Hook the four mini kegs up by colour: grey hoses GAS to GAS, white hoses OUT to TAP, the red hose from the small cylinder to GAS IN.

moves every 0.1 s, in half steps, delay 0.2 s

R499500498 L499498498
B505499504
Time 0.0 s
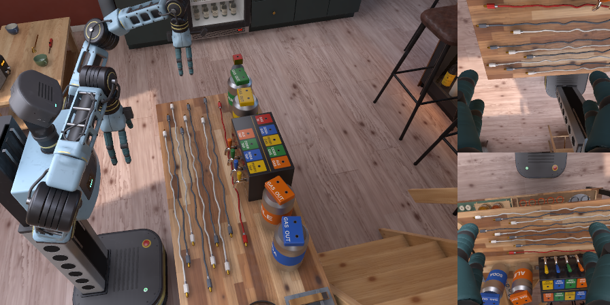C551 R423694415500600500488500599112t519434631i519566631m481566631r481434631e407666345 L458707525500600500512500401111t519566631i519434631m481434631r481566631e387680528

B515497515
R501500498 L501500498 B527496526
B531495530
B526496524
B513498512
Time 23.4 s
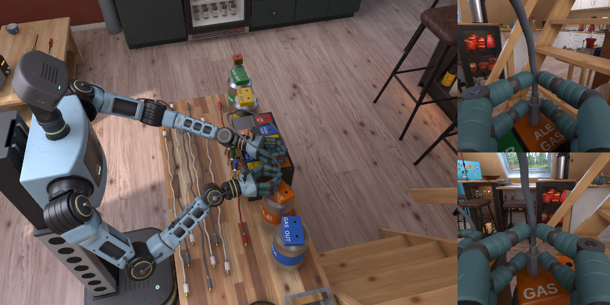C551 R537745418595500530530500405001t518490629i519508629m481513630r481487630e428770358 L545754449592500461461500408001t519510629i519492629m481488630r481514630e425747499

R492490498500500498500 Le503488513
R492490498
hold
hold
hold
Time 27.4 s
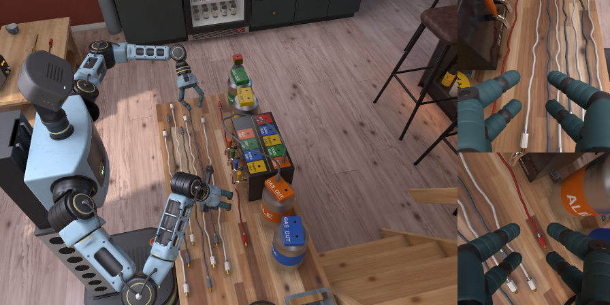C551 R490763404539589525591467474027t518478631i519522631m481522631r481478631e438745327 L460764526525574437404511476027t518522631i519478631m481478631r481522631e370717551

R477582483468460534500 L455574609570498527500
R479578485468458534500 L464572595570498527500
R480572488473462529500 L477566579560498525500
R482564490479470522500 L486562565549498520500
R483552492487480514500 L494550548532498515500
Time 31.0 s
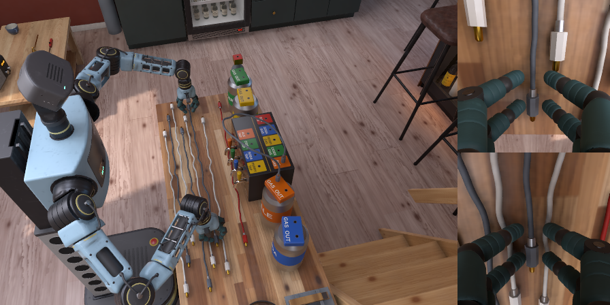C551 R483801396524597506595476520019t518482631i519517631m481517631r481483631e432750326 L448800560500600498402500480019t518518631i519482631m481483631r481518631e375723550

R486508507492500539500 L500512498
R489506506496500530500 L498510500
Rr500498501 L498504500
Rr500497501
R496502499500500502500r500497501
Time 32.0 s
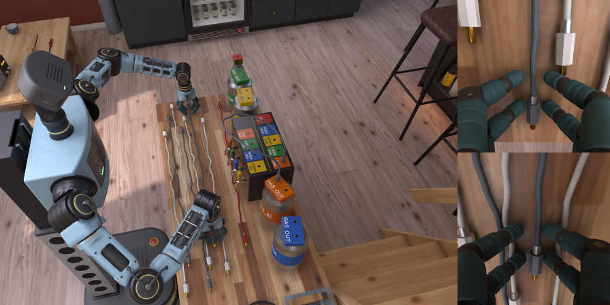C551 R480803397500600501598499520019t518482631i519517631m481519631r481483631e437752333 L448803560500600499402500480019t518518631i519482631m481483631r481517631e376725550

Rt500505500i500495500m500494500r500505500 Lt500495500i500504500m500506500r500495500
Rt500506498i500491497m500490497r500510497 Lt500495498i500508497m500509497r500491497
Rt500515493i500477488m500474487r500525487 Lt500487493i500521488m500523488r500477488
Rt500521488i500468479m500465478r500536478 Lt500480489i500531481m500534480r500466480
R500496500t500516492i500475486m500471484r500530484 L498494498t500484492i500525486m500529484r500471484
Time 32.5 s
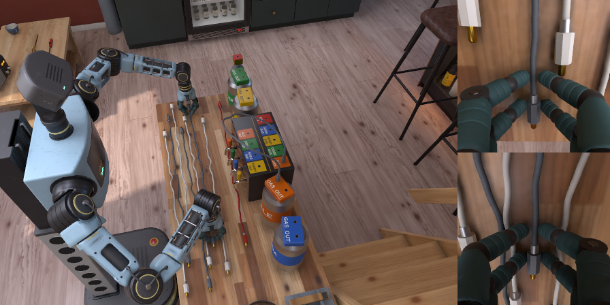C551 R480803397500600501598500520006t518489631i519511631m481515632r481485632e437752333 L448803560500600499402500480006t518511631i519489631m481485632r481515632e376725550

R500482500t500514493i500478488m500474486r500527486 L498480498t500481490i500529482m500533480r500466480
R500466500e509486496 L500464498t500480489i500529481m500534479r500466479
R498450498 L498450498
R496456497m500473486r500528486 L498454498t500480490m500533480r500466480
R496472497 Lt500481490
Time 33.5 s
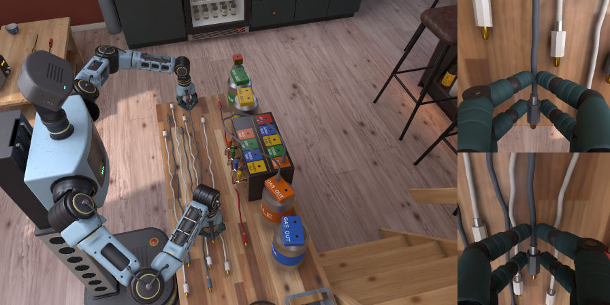C551 R480796398500600501598499520002t518491630i519509630m481513631r481486631e439749332 L448796560500600499402500480001t519509629i519492629m481487631r481513631e374722551

Ri500479489 Lr500469483
Li500525485m500529484r500470484
Rm500475487r500526487 Lt500484492r500471484
Ri500480489 Li500524486
Rr500525487 Lm500528485
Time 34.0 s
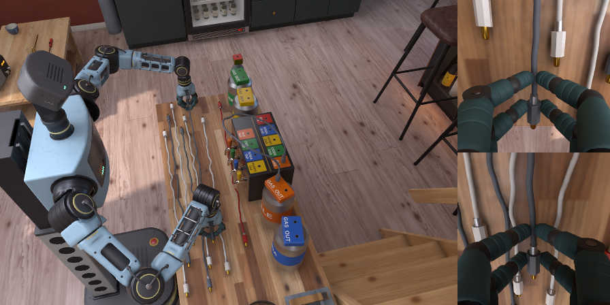C551 R480796397500600501598500520002t518490630i519509630m481513631r481486631e439749332 L448795560500600499402500480001t519509630i519492630m481487631r481514631e374722551

Rm500476488 Li500523486
R499498496t500512494 L498498498r500472485
R499498494i500480490 L499498494i500523487 B500502500
R502498488 L500498490t500485493m500527486 B500504500
R501500486t500513494i500480489 L501498486 B500506500
R502500482 L502498482 B500508500
R503500478 L503498478i500522487r500473486 B500509500
R503498474 L503498474i500522488m500526486 B499511500
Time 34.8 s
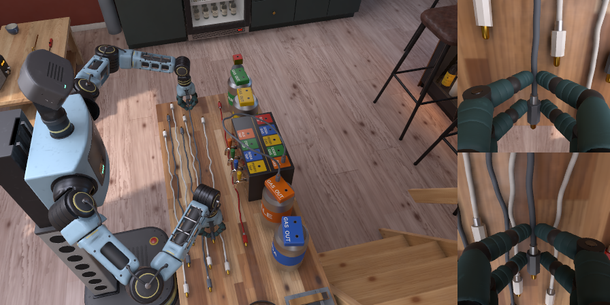C551 R480795398500600501598500520002t518490630i519509630m481513631r481486631e438749333 L448795560500600499402500480001t519510630i519492630m481487631r481514631e374722552

R507498469 L504498470t500486493 B499512500
R505498466i500481490r500525488 L505498466i500521488m500526487r500474487 B500513500
R505498464t500512494 L507498465m500525487 B500514501
R508500461 L510500461e513500499 B500515501
R507500458 L509498459 B500516500
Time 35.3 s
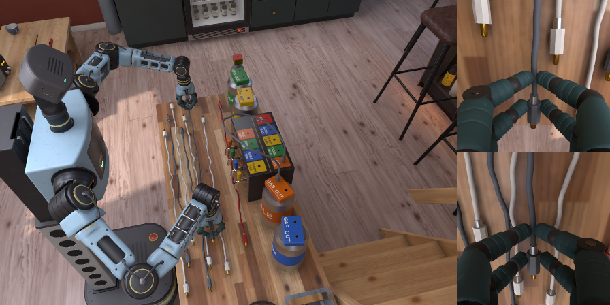C551 R480795398500600501598499520002t518490630i519509630m481513631r481486631e435747335 L448795561500600499402500480001t519510630i519492630m481487631r481514631e373723557

R507498457 L507498458 B500516500
R507498457 L507498457 B499517500
R507498457 L507500457 B499517500
R507500457 L509498457 B500517500
R509500457 L509498457 B500517500
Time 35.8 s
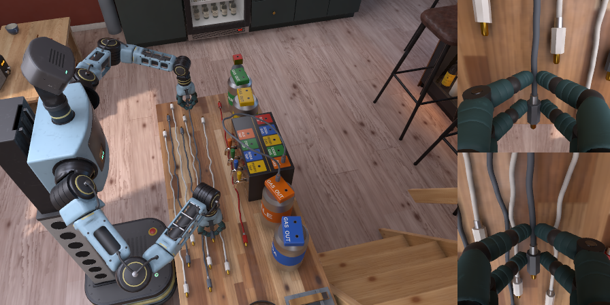C551 R480795398500600501598500520002t518490630i519509630m481513631r481486631e431744338 L448795561500600499402500480001t519510630i519492630m481487631r481514631e373723565

R509500457 L509498457 B500516500
R507500458 L509498459 B500515500
R507498458 L506498460 B500514501
R506498462 L506498462 B499514500
R505498466 L505498466 B499513500
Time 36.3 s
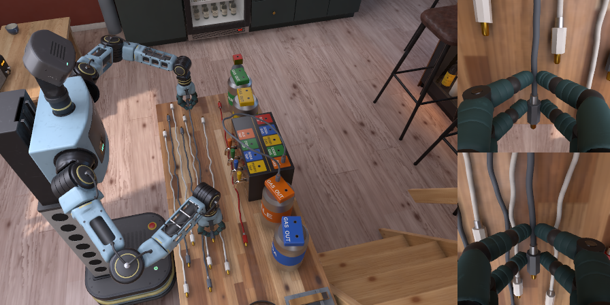C551 R480796398500600501598500520002t518490630i519509630m481513631r481486631e426741342 L448795561500600499402500480001t519510630i519492630m481487631r481514631e374725573

R504498470 L504498470 B500511500
R504500472 L503498474 B500510501
R505500477t500513494 L505500477 B500508500
R502500480 L504498480 B500507500
R501498484 L501498486 B500505500
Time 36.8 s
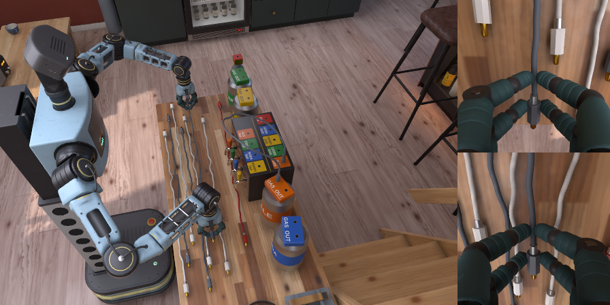C551 R480796398500600501598500521002t518490630i519508630m481513631r481486631e423739346 L448795560500600499402500479001t519510630i519492630m481487631r481514631e375726579

L500498490
R499500494
R499500496t500512494
Rr500524488
hold
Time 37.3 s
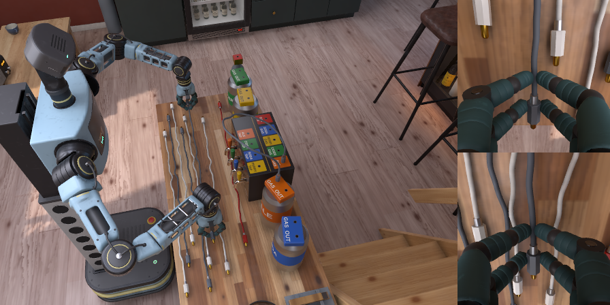C551 R480795397500600501598500521002t518490630i519508630m481513631r481486631e422738347 L448795560500600499402500479001t519510630i519492630m481487631r481514631e375727580

hold
R498488500r500525488 L498488500
R498472500t500513494 L498472500
R498446502502506498500 L498444498495496493500
R499420506507512497500 L499420496491492486500
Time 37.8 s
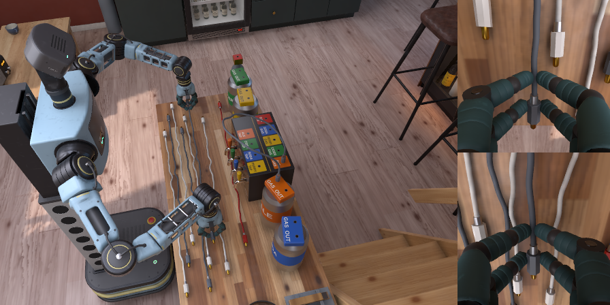C551 R480795397500600501598500521002t518490630i519508630m481513631r481486631e422737347 L448795560500600499402500479001t519510630i519492629m481487631r481514631e375727580

R504394517516526493500 L499396494482484472500
R512376529523536487500t500512494 L500380490471478461500
R518370539531546480500r500524488 L502372490461476451500
R525368546536552475500 L504370491456474446500
R532374552539554471500 L505376495452474445500
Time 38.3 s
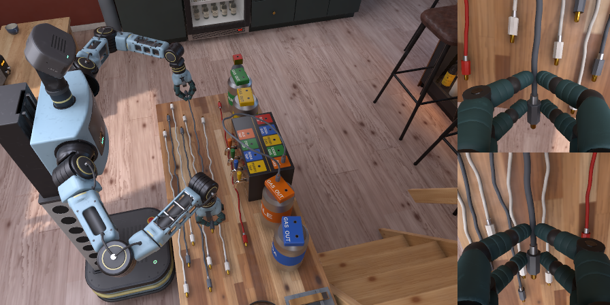C551 R481776401506599510600494506002t518490630i519508630m481513631r481486631e422733345 L449777558517598489405513470001t519510630i519492629m481487631r481514631e367720583

R537382555542552468500r500525488 L507382495450474446500
R541398556542550464500 L511398498450472448500
R545416557545546461500 L513416499449470452500
R555438557545544461500 L518438500450468455500
R569456562548540459500 L525456499450466457500
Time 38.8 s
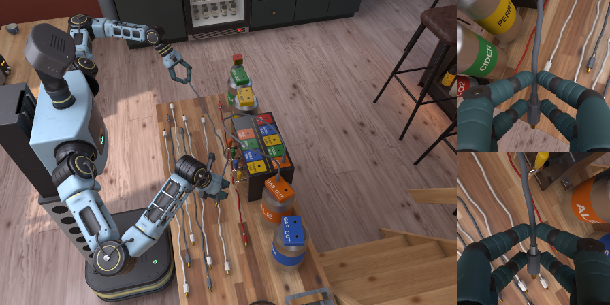C551 R489752412534590529591477466002t518490630i519508630m481513631r481486631e422730344 L451753556554577466422531446001t519510630i519492629m481487631r481514631e347705582

R585468571548538459500 L534472495453462459500
R597476580548536457500 L543482489453460461500
R603482592550534457500 L550488476455456462500
R601486599550534457500t500513494 L558490467457454462500
R594492608550532457500 L563490456458452465500
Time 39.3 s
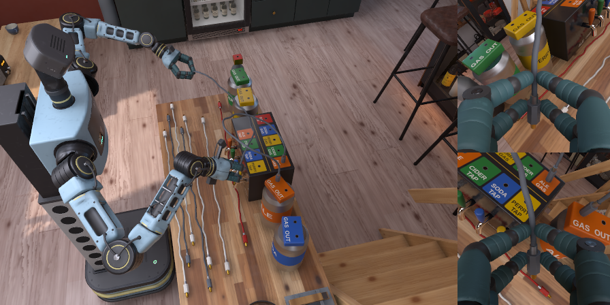C551 R506743426565564540569471434002t518490630i519508630m481513631r481486631e425737348 L459744555581544463448528419001t518510630i519492629m481487631r481514631e339702579

R584494614550530457500e525588624 L571486448460452465500
R569500617550526459500e513586632 L578480439464450466500
R553502618547522463500 L588472435468448469500
R532506611542516468500r500524488 L602466434475450474500
R514508599536510473500t500512494 L612460436480454479500
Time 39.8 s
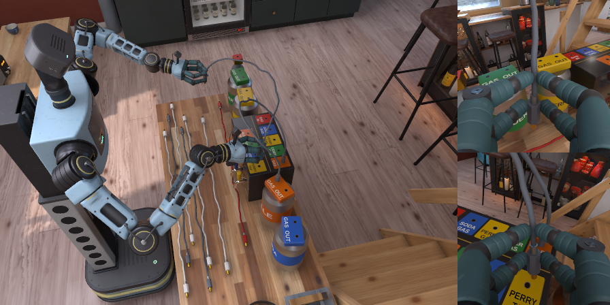C551 R526741448587529540546483413002t518490630i519508630m481513631r481486631e431754370 L474741547598514485483511402001t518510630i519492629m481487631r481514631e349710582

R504506577525506481500 L601464448488466487500
R499506553515502487500 L582470460493476492500
R499504535510500492500t500513494r500525488 L565476471497484495500
R498504526508498493500 L558478476499488496500e570540468
R503502525507498495500 L559478474499492496500e555586452
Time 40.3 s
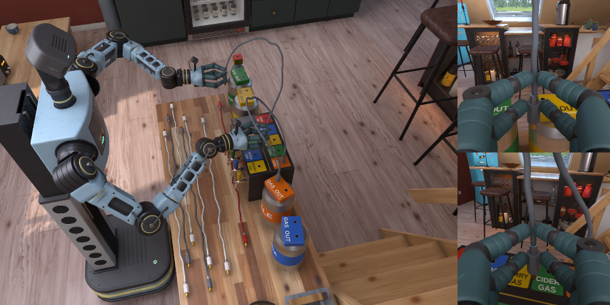C551 R529741465592508538539495408002t518490630i519508629m481513631r481486631e428765392 L494735538599503511511500401001t518510630i519492629m481487631r481514631e378724580

R515506528507498495500 L563490483498490498500e551602441
R526512530505498495500 L569502494497488497500e552588438
R539520529505500497500r500524488 L567514502
R545526528t500512494 L560522505498494498500
R539524521502500498500 L544524503
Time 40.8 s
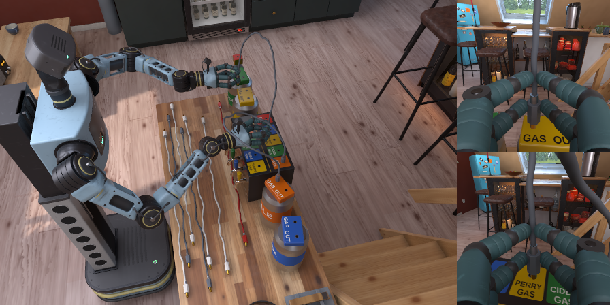C551 R532743471592502539539498408002t518490630i519508629m481513631r481486631e428766399 L507733535598502518518499402001t518510630i519492629m481487631r481514631e391737571

R527518516 L528518502
R515510507t500513494 L515510499
Rr500525488
hold
R498500498 L498498498
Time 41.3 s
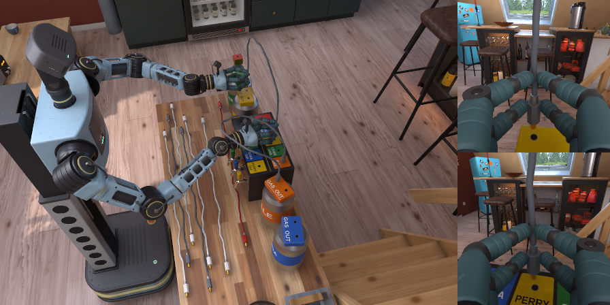C551 R539747475592501540540499408002t518490630i519508629m481513631r481486631e429764406 L515737536598501520520498402001t518510630i519492629m481487631r481514631e396742566

Rr500524488
hold
Rm500477489
hold
Rt500512494i500482491
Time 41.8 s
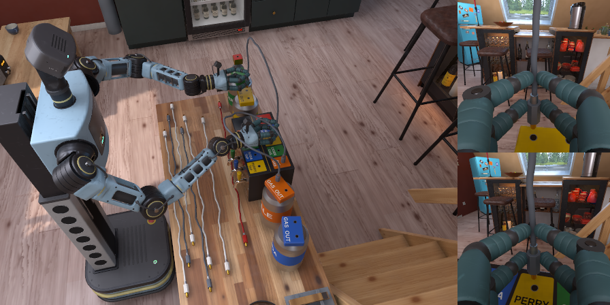C551 R539747475592501540540499408002t518490630i519508629m481513631r481486631e430764407 L515737536598501520520498402001t518510630i519492629m481487631r481514631e396742565

hold
hold
hold
Rt500513494i500482490
Rm500476488
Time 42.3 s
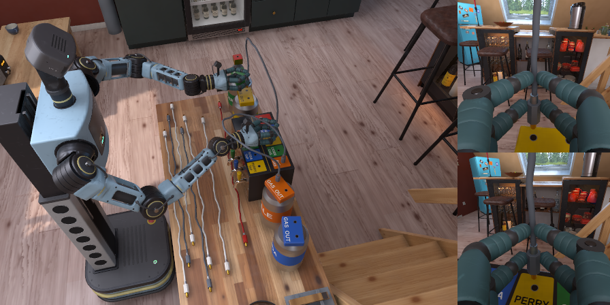C551 R539747475592501540540499408002t518490630i519508629m481513631r481486631e430764407 L515737536598501520520498402001t518510630i519492629m481487631r481514631e396742565

hold
hold
hold
hold
hold
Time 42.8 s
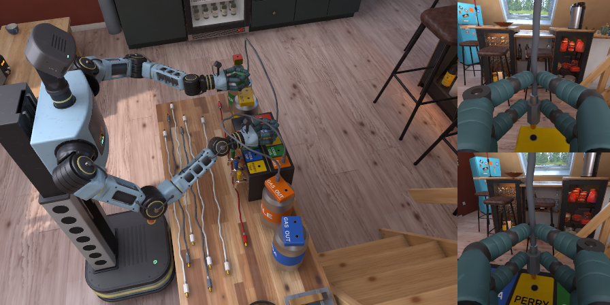C551 R539747475592501539540499408002t518490630i519508629m481513631r481486631e430764407 L515737536598501520520498402001t518510630i519492629m481487631r481514631e396742565

hold
R497504497e503498495 L495506497500500498500
R495510495502500500500 L493512496
R495516495 L493518496
R497520495 L495520497
R500526498500500502500 L498526498i500520489
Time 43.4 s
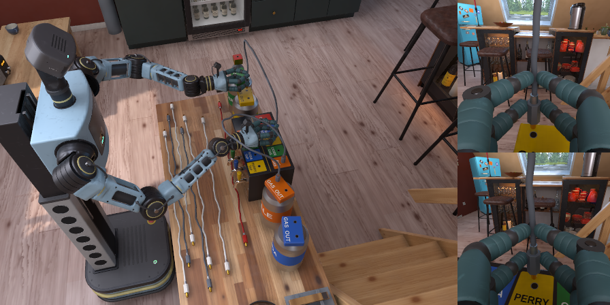C551 R539748475592501539540500408002t518490630i519508629m481513631r481486631e430764406 L515738536598500520520498402001t518510630i519492629m481487631r481514631e396742565

R502534498 L502534500
R506542501499500504500 L506540501500500502500
R510546502 L508544502499500504500
R514548503499500506500i500482491m500477489 L512546503
R516546501 L514548503499500506500
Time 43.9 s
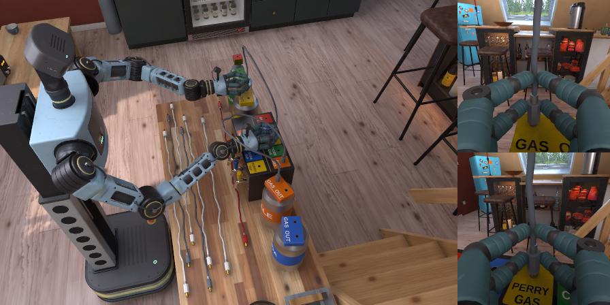C551 R539754474592502540540500408002t518490630i519508629m481513631r481486631e428765407 L515743536598500520520498402001t518510630i519492629m481487631r481514631e395745564

R514542501 Lt500486493
R514540501
R508520500497502503500 L508522502
R502506498498502502500 L502508500500500502500
R498496498t500512494 L498498500
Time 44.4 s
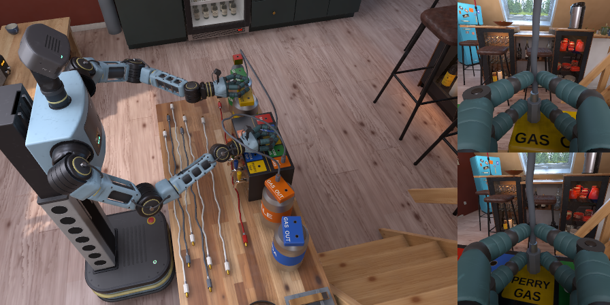C551 R539756475592501540540501408002t518490630i519508629m481513631r481486631e428764410 L515745536598500520520498402001t518510630i519492629m481487631r481514631e396746563

R495488497500500498500 L494490499502500498500
R493486496 L493490496r500474487
Rt500513494 L493490496
hold
hold
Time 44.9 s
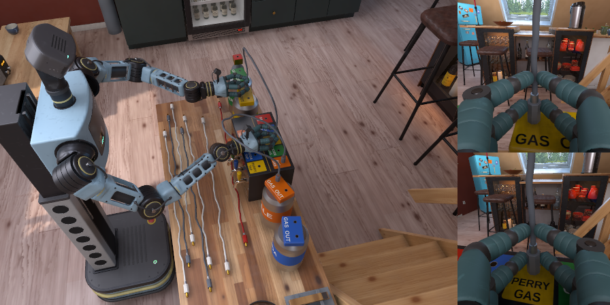C551 R539755474592502539539501408002t518490630i519508629m481513631r481486631e427766408 L515745536598500520520498402001t518510630i519492629m481487631r481514631e395746564

hold
hold
Rt500511495i500485492m500480490r500521490 Lt500488494i500517491m500522489r500477489
Rt500502498i500496497m500491495r500510495 Lt500497498i500505497m500510495r500489495
Rt500492500i500509501m500504499r500497499 Lt500508500i500491501m500497499r500502499
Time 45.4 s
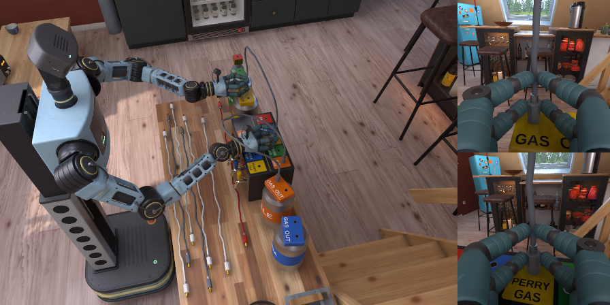C551 R539755474592502540540500408002t518490630i519508629m481513631r481486631e426766408 L515744536598500520520498402001t518510630i519492629m481487631r481514631e394746564

Rt500489501i500513502m500508500r500493500 Lt500511501i500486502m500492500r500507500
Rt501489501i500515502m500508500r500492500 Lt500511501i500485502m500491500r500508500
Rt500495501i500509501 L498502500t500506501i500491501m500493501
Ri500503500m500502500r500498500 Li500497500m500497500r500503500
hold
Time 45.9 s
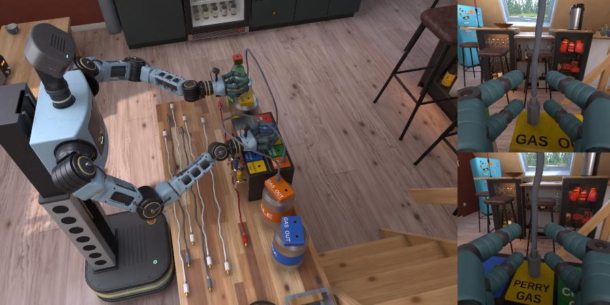C551 R538753474592500540540500408025t519479631i519520631m481521631r481479631e426766408 L513743535598499520520498402025t518521631i519480631m481479631r481521631e394746564

R493498496 L493498496m500501500r500499500
R483492492 L481494494t500499500
R466486485498500502500e495508464 L463488492500506500500
R444480474491500506500 L439482489503514503500
R422478461483498513500 L418478482507532504500e429452563
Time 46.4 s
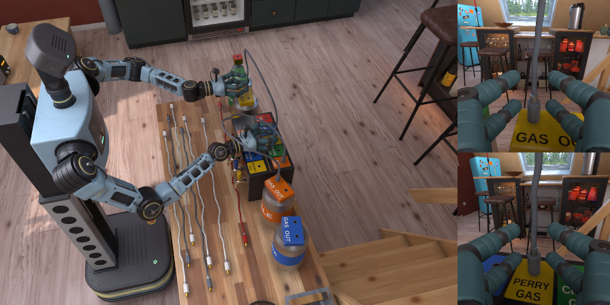C551 R537753474592501539539500408027t518478631i519522631m481522631r481478631e426766407 L513743535598499520520498402027t518522631i519478631m481478631r481522631e394746565

R407480449473496521500 L403478477515550505500
R399486437463496529500 L396480472521568507500
R399492429458494534500 L395482467527578506500
R398496421455494537500e511466402 L395484463532582505500e400406546
R401496416457492540500 L396486459534580503500
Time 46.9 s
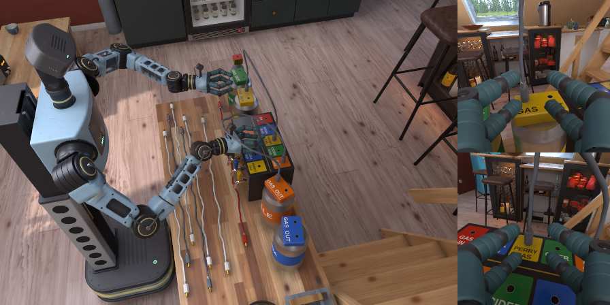C551 R522750465590518539541491409027t518478631i519522631m481522631r481478631e425767391 L496739531600501491491507401026t518521631i519478631m481479631r481521631e379736576

R401494407456492542500 L398488460538578504500
R403494399457490546500 L398492460544576503500e436482505
R405494392457488548500 L402494463549576500500e457488501
R410494387457486550500 L407494466554574497500
R419496382458484552500 L418498474556568496500
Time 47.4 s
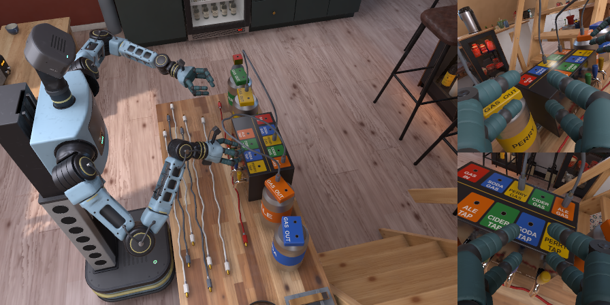C551 R502750447578552533550477417027t518478631i519522631m481522631r481478631e426760372 L475736522581512443442529424026t518521631i519478631m481479631r481521631e361723582

R432504379460482553500 L430506483559562494500
R441514373464480552500 L440524491558552496500
R451528367467478550500e467434415 L447544499558542498500
R456540360470474547500e451426406 L451564502557530502500
R461552355474472544500 L452578504558522504500
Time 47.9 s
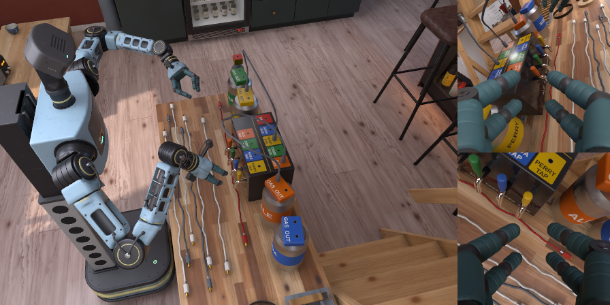C551 R486752423551583522568477430027t518478631i519522631m481522631r481479631e425750358 L460738517552538423420552471026t518521631i519478631m481479631r481521631e358719583

R464560353477470542500 L454590506558512508500
R468566354479466539500 L457598509558504514500
R473572357480460535500 L461606510557494520500
R476576362481454533500 L463610509558486527500
R479578369480446528500 L470608508558478535500
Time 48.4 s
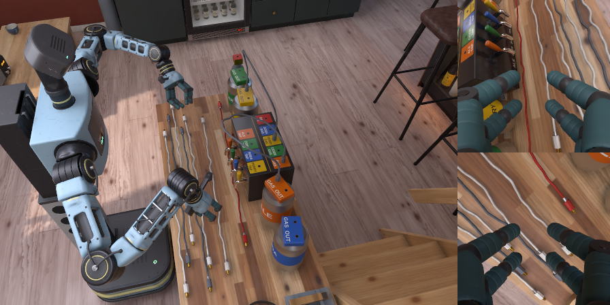C551 R478764394521597514586488450027t518478631i519522631m481522631r481479631e413737341 L451756519541568439415553503026t518521631i519478631m481479631r481521631e358718583

R483576378481440523500 L474604507560468544500
R488574393482436517500 L480594506557460549500
R494568413485434511500 L487580503552454554500e613590450
R502562433489438506500 L492568500544454552500e611570448
R507556450492446498500 L495558497533458546500
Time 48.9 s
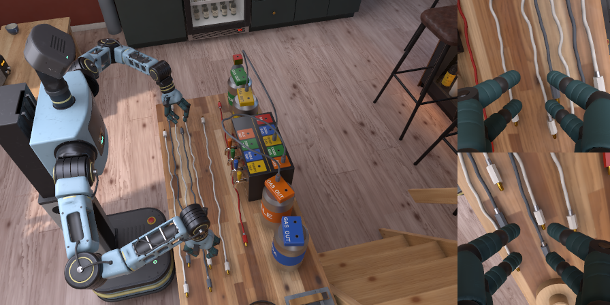C551 R475779369500600506599500488027t518478631i519522631m481522631r481479631e405732336 L445779521525594477403526502026t518521631i519478631m481479631r481521631e368732580

R510548463495460495500 L495548497523468536500
R507536475497476495500 L495536497512480521500
R505524485498488498500 L494524499
L496514501
hold
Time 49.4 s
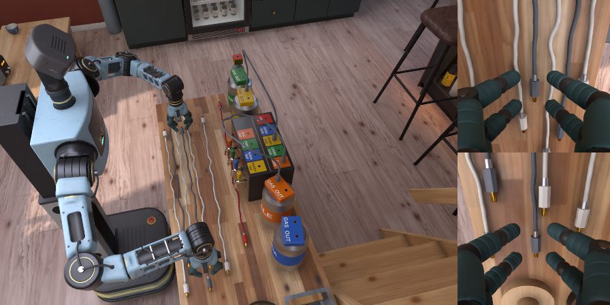C551 R477790360499600501598500520027t518478631i519522631m481522631r481479631e404731336 L444790521501600499402501480026t518521631i519478631m481479631r481521631e384743571

hold
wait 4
R497498503 L498500502
L497500503
hold
hold
